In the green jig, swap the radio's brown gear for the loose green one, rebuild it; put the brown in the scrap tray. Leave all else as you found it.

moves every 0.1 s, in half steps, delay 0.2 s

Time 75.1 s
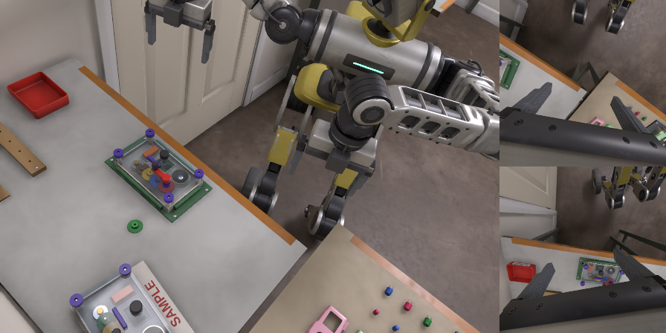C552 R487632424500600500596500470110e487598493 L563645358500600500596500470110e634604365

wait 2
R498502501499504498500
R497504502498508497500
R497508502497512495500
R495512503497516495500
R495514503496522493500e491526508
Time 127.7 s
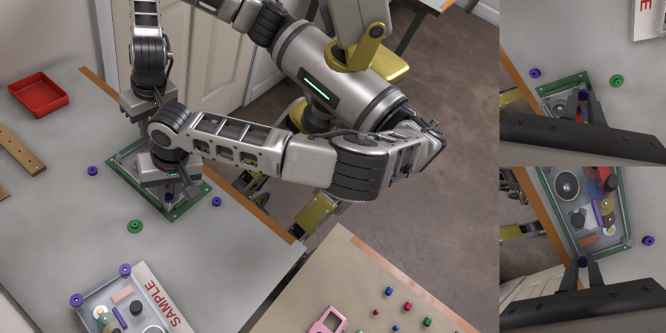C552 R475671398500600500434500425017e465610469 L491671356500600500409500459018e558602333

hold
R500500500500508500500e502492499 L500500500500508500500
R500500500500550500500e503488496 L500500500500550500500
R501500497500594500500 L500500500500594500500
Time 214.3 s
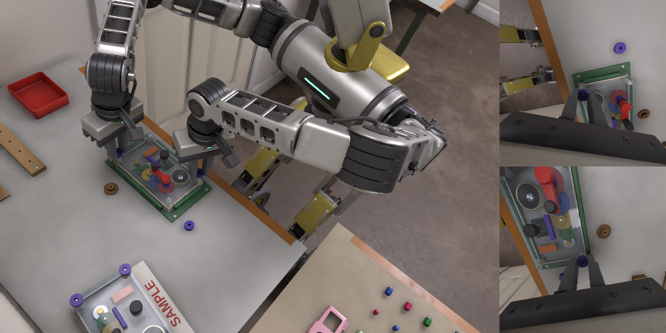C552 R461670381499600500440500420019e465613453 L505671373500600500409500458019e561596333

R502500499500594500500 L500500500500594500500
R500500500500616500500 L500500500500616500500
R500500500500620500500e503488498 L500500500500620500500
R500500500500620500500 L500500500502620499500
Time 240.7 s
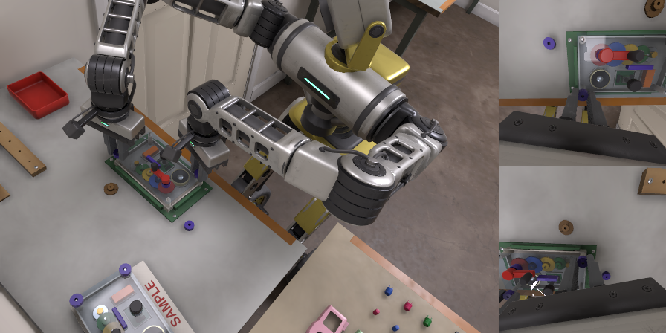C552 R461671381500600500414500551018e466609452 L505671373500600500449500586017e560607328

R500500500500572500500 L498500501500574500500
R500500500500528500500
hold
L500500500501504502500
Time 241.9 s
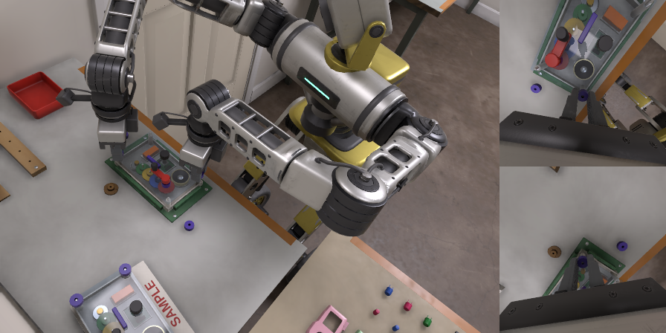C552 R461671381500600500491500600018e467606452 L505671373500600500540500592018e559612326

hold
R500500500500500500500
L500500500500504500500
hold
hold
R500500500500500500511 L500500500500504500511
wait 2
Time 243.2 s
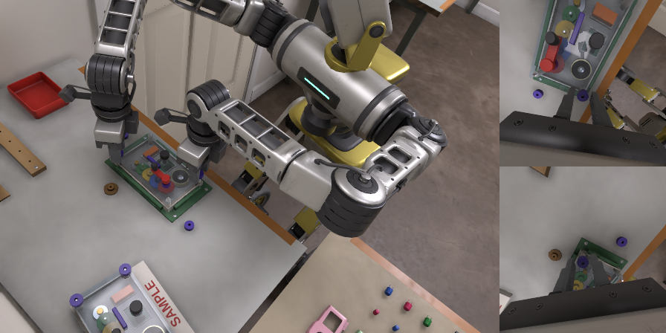C552 R461671381500600500498500600029e467606452 L505671373500600500548500588029e559612326

R500462521500454500500 L499464473500452500500
R496480539500416500500 L496480452500414500500
R493494550500398500500 L495492441500396500500
R496498550500394500500 L496498440500392500500
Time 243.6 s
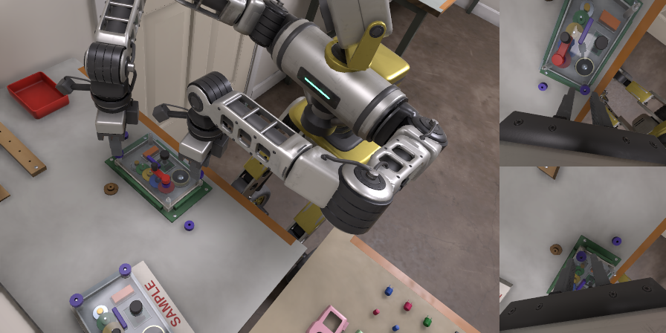C552 R461665383500600500484500599029e467604454 L504665371500600500533500594029e561609326

R496500550500392500500e498512549 L496500440500392500500
R495504549502392499500e500512548 L495502438500392500500
R495518549500396500500e499520547 L496518440499394498500
R495536544500404500500 L496534447499404498500
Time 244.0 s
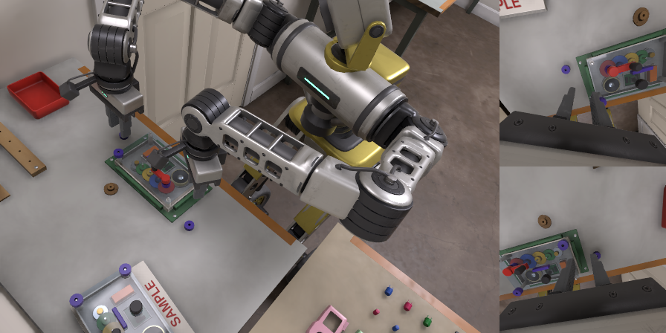C552 R460664393500600500419500559029e466608465 L503664358500600501456499590029e566607322

R498544529502438499500 L498544467500438500500
R500542512502474499500 L498542485498474501500
R501526502 L501528497
R500510500500498500500 L499510503500500500500
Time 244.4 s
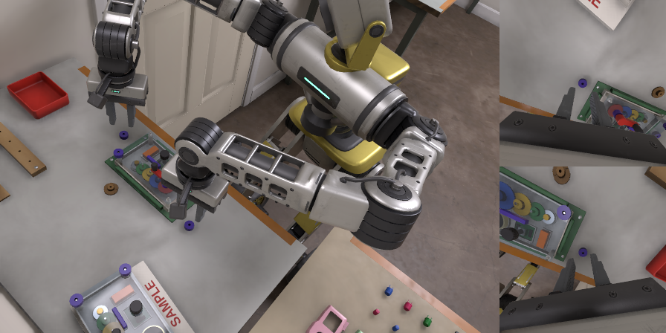C552 R459671402500600500400500498029e465613474 L503670347500600501410500544029e569608319

hold
hold
hold
hold
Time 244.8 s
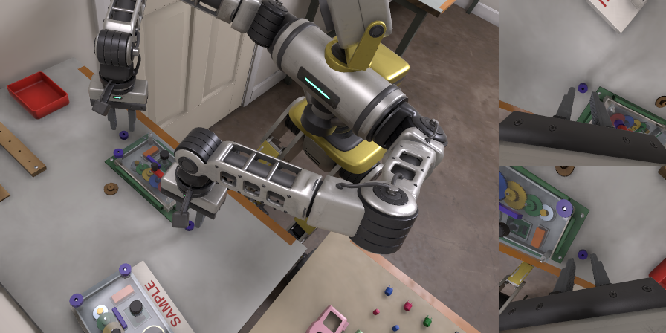C552 R459674402500600500400500495029e465614474 L503674347500600500409500542029e569610319

hold
R500510500 L500512500
R500522500 L500524500
R500528500 L500528500
R500524500 L500524500
R500520500 L500520500
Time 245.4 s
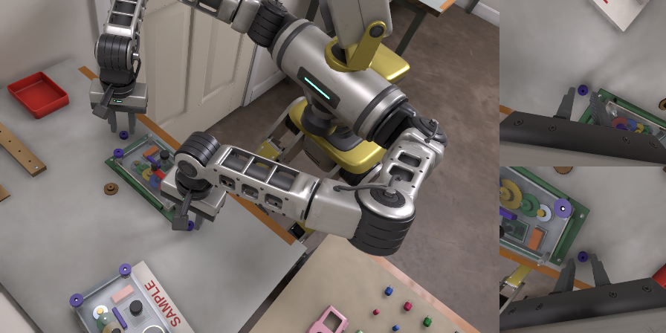C552 R459677402500600500400500495029e465615474 L503677347500600500409500542029e568611319

R500516500 L500516500
R500510500 L500510500
hold
hold
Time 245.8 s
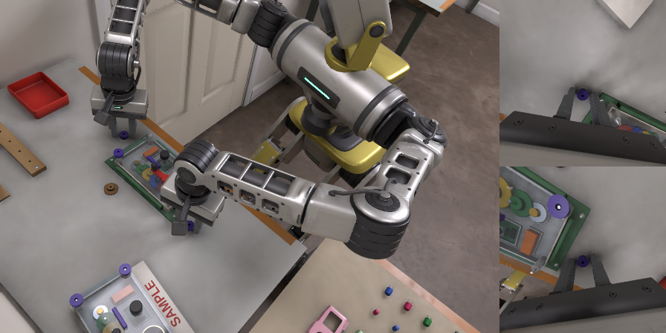C552 R459681402500600500400500495029e464617474 L503681347500600500409500542029e568613319

R500500500500500500471 L500500500500500500471
hold
hold
hold
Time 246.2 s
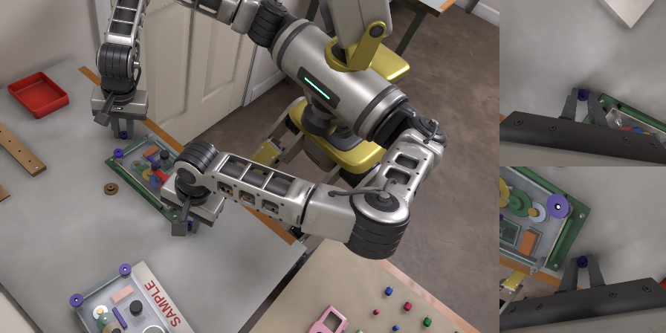C552 R459681402500600500400500495018e464617473 L503681347500600500409500542019e568613319

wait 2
R500478500500482500500 L500478500500482500500
R500452500500458500500 L500454500500458500500e505464509
R506426499500432500500 L497430502500432500500e503452514
R516418496500412500500 L489420509500412500500
R545436486500402500500e505474488 L466436526500404500500
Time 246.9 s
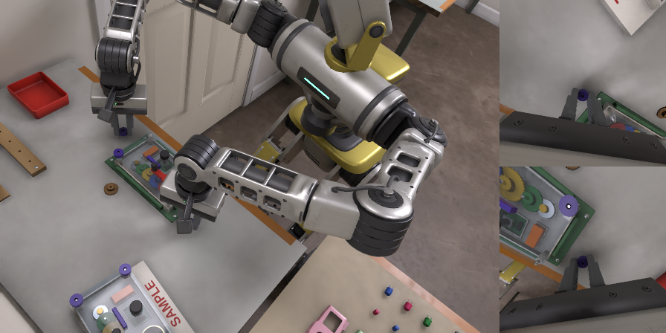C552 R459677402500600500402500480018e465615474 L502677347500600500404500528019e568610319

R571466479500404500500e502482478 L447464541499406498500
R569488480502424499500e500488475 L449486540500424500500
R551498485501450497500e500492479 L462494530500448500500
R527500492499474498500 L479500516501474502500
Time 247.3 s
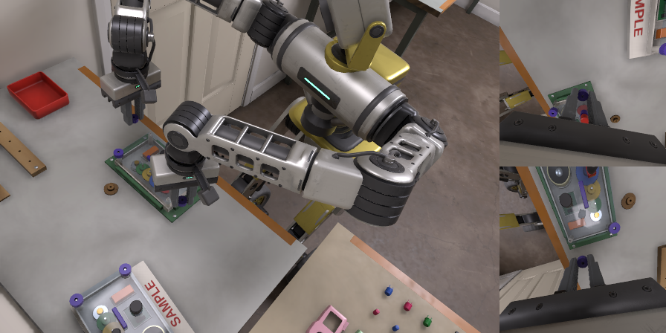C552 R468663400499600500437499423018e466611472 L496664352500600500408500462019e563602327

hold
R500500500
L499500498500500500500
L500500500
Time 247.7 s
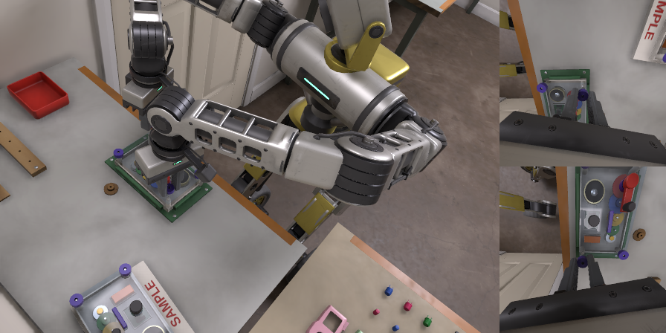C552 R475663398500600500457500410018e466609469 L491663356500600500419500441019e559601332

hold
hold
hold
R502518499 L500518500500496500500
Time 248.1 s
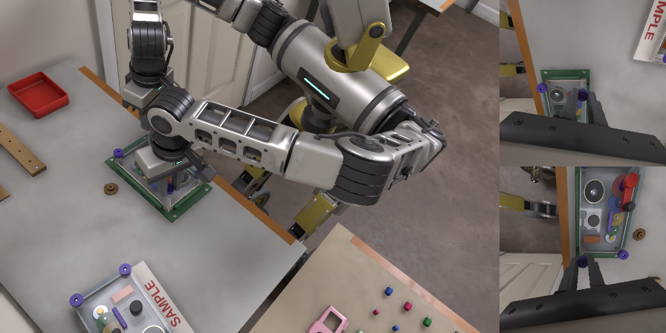C552 R475663398500600500457500410018e466609469 L491663356500600500420500441019e559601332

R503534501 L500532500500492500500
R501532502 L500532500500492500500
R500520500 L501522502
R500514500 L500516500
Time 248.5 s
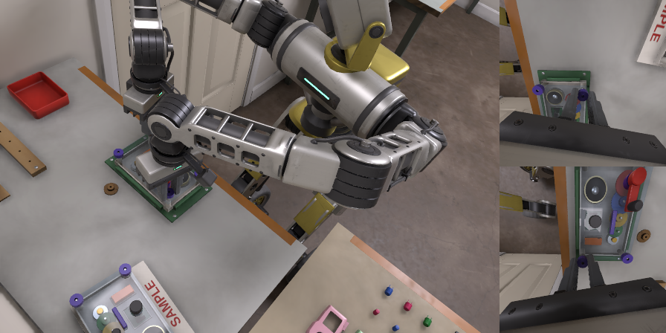C552 R475668398500600500457500410018e465611469 L491667356500600500422500438019e558603332

R500514500500508500500 L500512500500508500500
R500508500500550500500 L500508500500550500500
R500504500500594500500 L500504500499594498500
R500502500500616500500e503486498 L500502500500616500500
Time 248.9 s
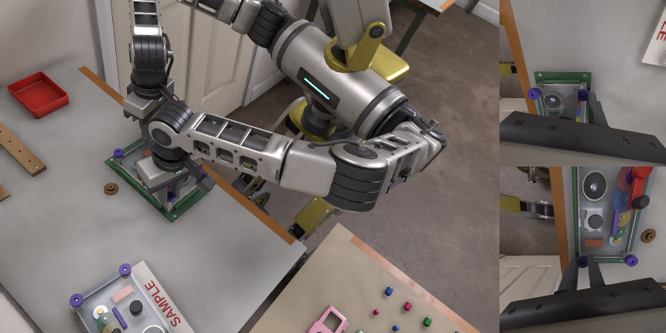C552 R475671398500600500451500413018e465613469 L491671356500600500418500442019e558604331

R500502500500620500500 L500502500500622500500
R500502500500620500500 L500502500500622500500
R500502500500620500500 L500502500500620500500
R500502500500622500500e503486498 L500502500500620500500
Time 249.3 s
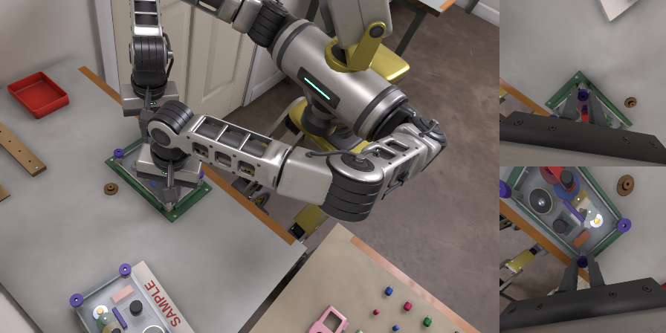C552 R475671398500600500402500479018e465610469 L491671356500600500403500523019e557608330

R500502500500622500500 L500502500500620500500
R500502500500620500500 L500502500500620500500
R500502500500620500500e503490498 L500502500500622500500
R500502500500620500500 L500502500500622500500
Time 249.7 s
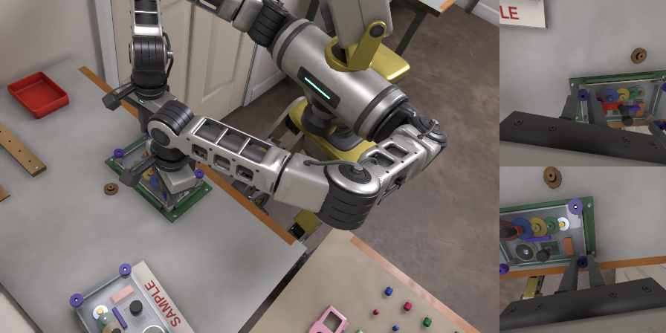C552 R475671398500600500423500564018e466608469 L491671356500600500457500590019e557611328

R500502500500620500500e505484497 L500502500500620500500
R500502500500620500500 L500502500500620500500
R500502500500620500500 L500502500500620500500
R500502500500620500500e506484499 L500502500500620500500
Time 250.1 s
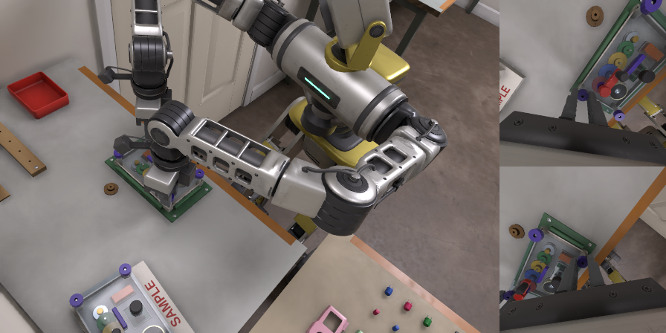C552 R475671398500600500501500600018e467606469 L491671356500600500543500590019e557614328

R500502500500612500500 L500502500500612500500
R500502500500572500500 L500502500500570500500
L500502500500526500500
R500502500500504500500
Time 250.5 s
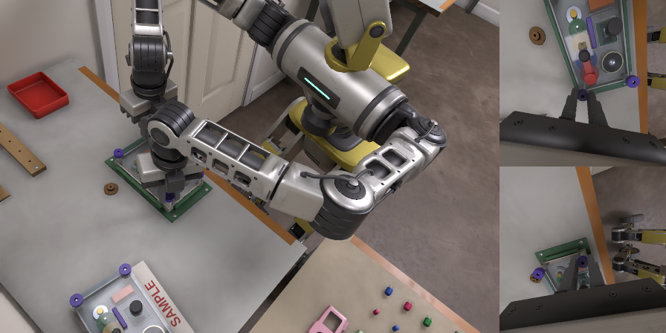C552 R475671398500600500574500567018e468603468 L491671356500600500596500529019e557617327

hold
R500502500500500500510 L500502500500500500510
R500502500500498500508 L500502500500500500507
R500500500500498500500
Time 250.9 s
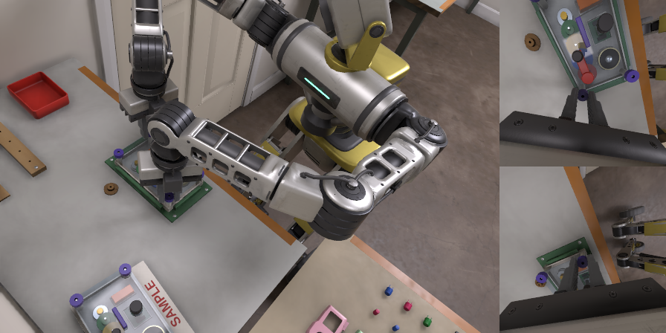C552 R475671398500600500578500563021e468602468 L491671356500600500597500524019e557617327

L499500498500498500500
R500498500500492500500 L499500498500490500500
R499500498500450500500 L500500500500450500500e499488503
R499500498500406500500 L499498503500406500500
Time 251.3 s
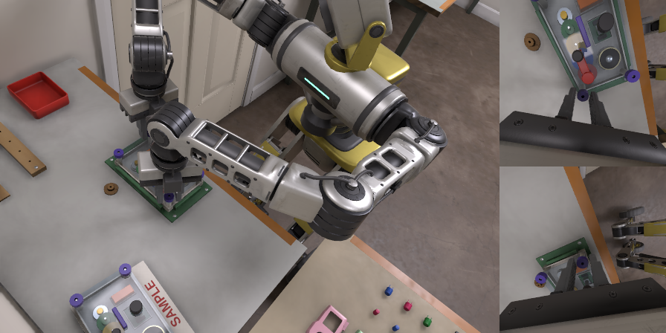C552 R475671398500600500577500564026e468602468 L491671356500600500597500525026e557617327

R500500500500384500500 L501498502500384500500
R500500500500380500500e497512502 L500500500500380500500
R500500500500380500500 L499500498500380500500
R500498500500380500500 L500498500500380500500
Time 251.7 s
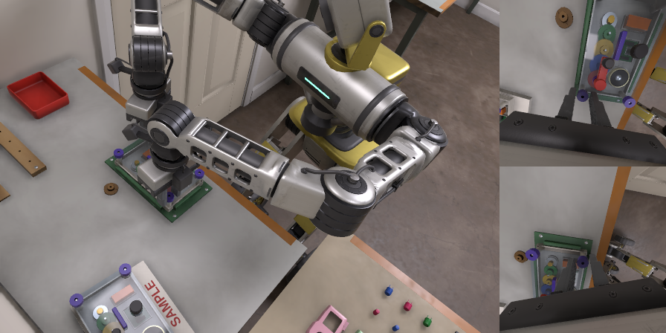C552 R475671398500600500519500598026e467605468 L491671356500600500559500581026e557615328

R500500500500380500500 L500500500500380500500
R500500500500380500500e497508502 L500500500500380500500
R500500500500380500500 L500500500500380500500
R500500500500380500500 L500500500500380500500
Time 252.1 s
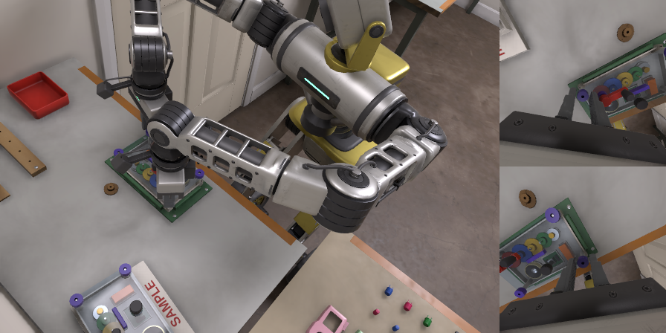C552 R475671398500600500436500577026e466608469 L491671356500600500475500597026e557613328

R500500500500380500500e498510501 L500500500500380500500
R500500500500380500500 L500498500500378500500e500478509
R500500500500378500500 L500498500500378500500
R500500500500378500500 L500500500500380500500
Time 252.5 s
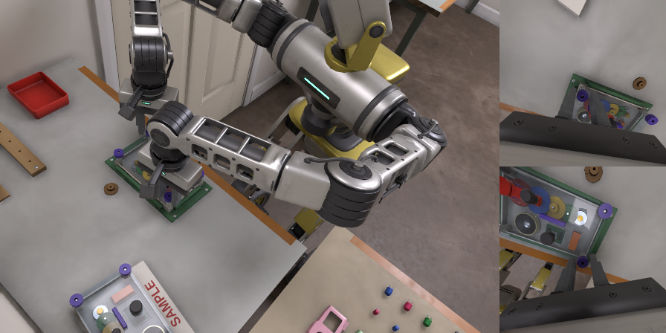C552 R475671398500600500400500498026e465610469 L491671356500600500409500541026e557610329

R500500500500380500500 L500502500500380500500
R500500500500388500474e499502503 L500500500500388500474
R500500500500430500500 L501498502500430500500
R500500500500474500500 L500500500500474500500
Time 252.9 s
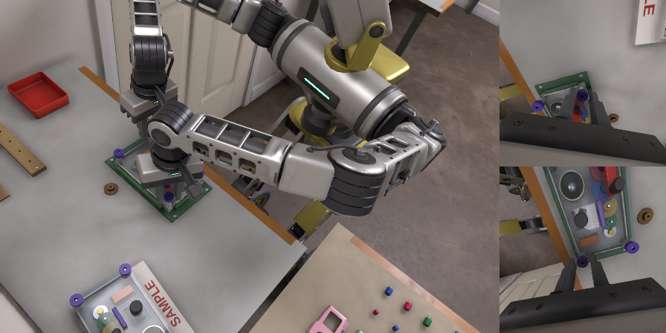C552 R475671398500600500439500421026e465613469 L491671356500600500411500454026e558606331

hold
R500500500500508500500 L500500500500508500500
R500500500500550500500 L500500500500550500500
R500500500500596500500 L500500500500596500500
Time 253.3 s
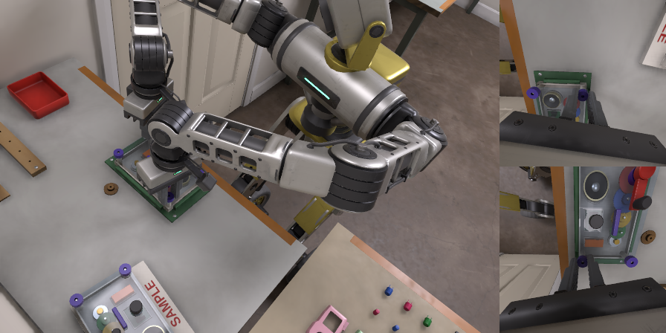C552 R475671398500600500456500410018e465612469 L491671356500600500422500437018e558604331

R500500500500616500500 L500500500500616500500
R500500500500620500500e503488498 L500500500500620500500
R500500500500620500500 L500500500500620500500
R500500500500620500500 L500500500500620500500
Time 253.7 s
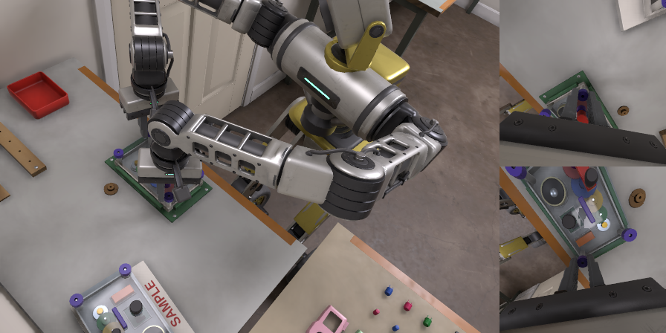C552 R475671398500600500409500458018e465612469 L491671356500600500400500501018e558607330

R500500500500620500500e503486498 L500500500500620500500
R500500500500620500500 L500500500500620500500
R500500500500620500500 L500500500500620500500
R500500500500622500500e504488500 L500500500500620500500
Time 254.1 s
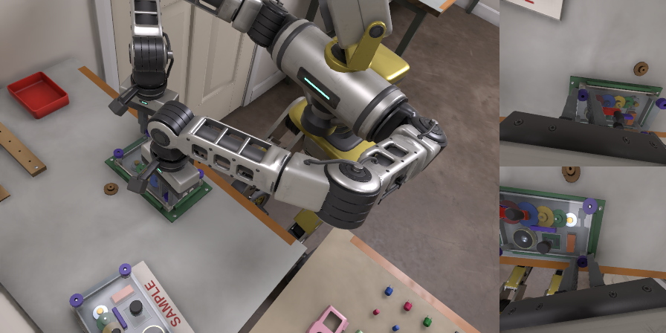C552 R475671398500600500410500544018e466609469 L491671356500600500438500578018e557611329

R500500500500622500500 L500500500500620500500
R500500500500620500500 L500500500500622500500
R500500500500620500500e505484497 L500500500500622500500e499504498
R500500500500620500500 L500500500500620500500
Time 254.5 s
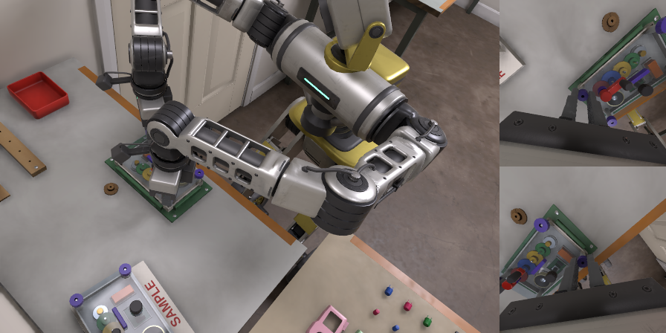C552 R475671398500600500479500598018e466607469 L491671356500600500522500598018e557614328

R500500500500620500500 L500500500500620500500
R500500500500612500510 L500500500500612500510
R500500500500570500508 L500500500500570500508
R500500500500526500500 L500500500500526500500
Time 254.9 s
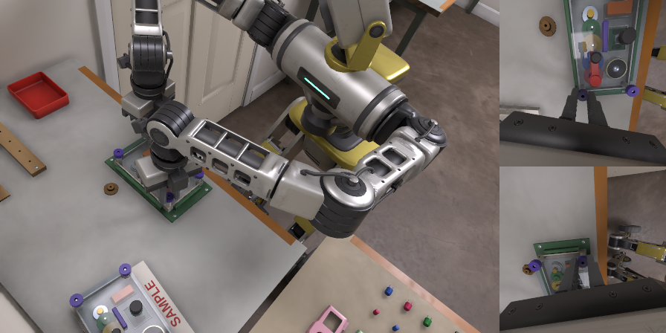C552 R475671398500600500563500578018e467604469 L491671356500600500590500544018e557616327

hold
R500500500500492500500e503492498 L500500500500492500500
R500500500500450500500 L500500500500450500500
R500500500500406500500 L500500500500406500500
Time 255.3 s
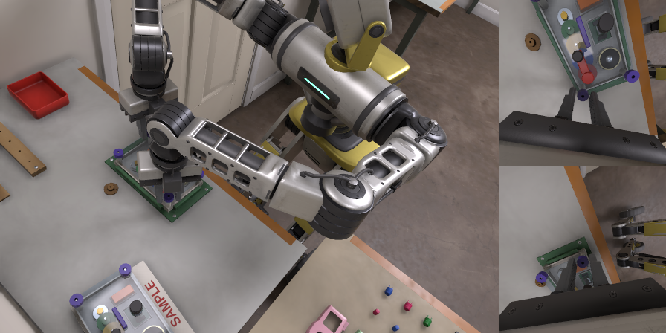C552 R475671398500600500577500564026e468603469 L491671356500600500597500525026e557617327

R500500500500384500500 L500500500500384500500
R500500500500380500500 L500500500500380500500
R500500500500380500500e496512500 L500500500500380500500
R500500500500380500500 L500500500500380500500
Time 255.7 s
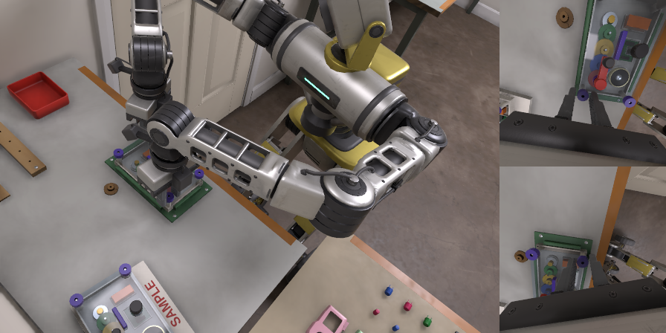C552 R475671398500600500520500598026e467605469 L491671356500600500559500580026e557616327

R500500500500380500500 L500500500500378500500e500484504
R500502500500380500500 L501500502500378500500
R500500500500380500500e498506501 L501498502500380500500
R500500500500380500500 L500500500500380500500
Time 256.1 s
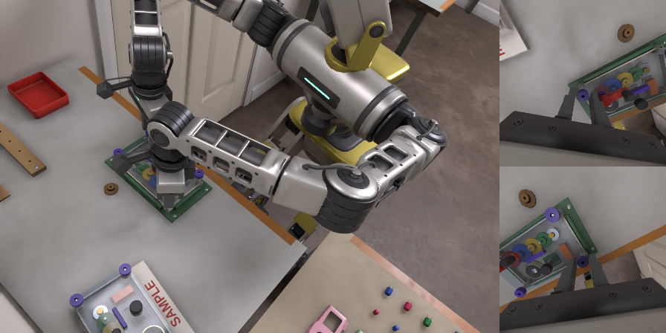C552 R475671398500600500436500577026e466608469 L491671356500600500474500597026e557613328

R500500500500378500500 L499500498500380500500
R500500500500378500500 L500500500500380500500
R500500500500380500500e498508501 L500500500500380500500
R500500500500380500500 L500500500500380500500e499478510
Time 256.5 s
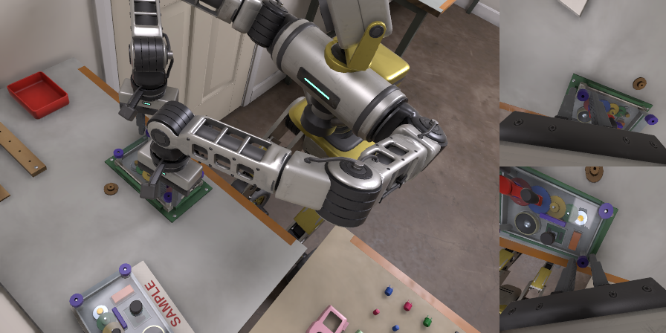C552 R475671398500600500400500498026e465610469 L491671356500600500408500540026e557610329

R500500500500380500500 L500498500500380500500
R500500500500388500474 L500500500500388500474
R500500500500430500500 L500500500502430499500
R500500500500474500500 L500500500500474500500
